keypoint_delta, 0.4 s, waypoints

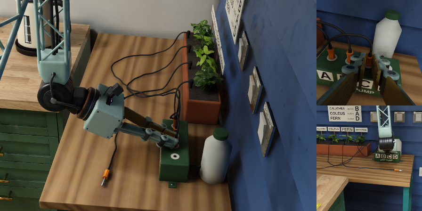R 83 746 875, 89 45 5, 5 0 -100, 14. Camera 843, 4 59 81, 100 -7 0

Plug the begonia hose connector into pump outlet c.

R502496501498506485497506513
